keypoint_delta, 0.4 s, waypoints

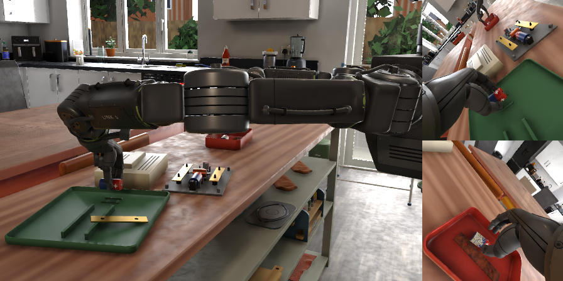R 50 288 1383, -1 100 0, -98 -1 19, 34, tips 13 16 105, 20 63 105, 5 63 105, -8 34 55, -18 33 50. L -210 297 837, 0 100 0, -13 -1 -99, 19, tips 12 -22 104, 19 -53 105, 5 -54 105, -8 -35 48, -18 -35 43. Camera 346, 0 23 97, 100 -1 0

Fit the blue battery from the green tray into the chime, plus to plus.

R500500500t500500500i500500500m500500500r500500500l500500500 L557451559514501517489501486t502479493i499512496m500510496r500500500l501501501
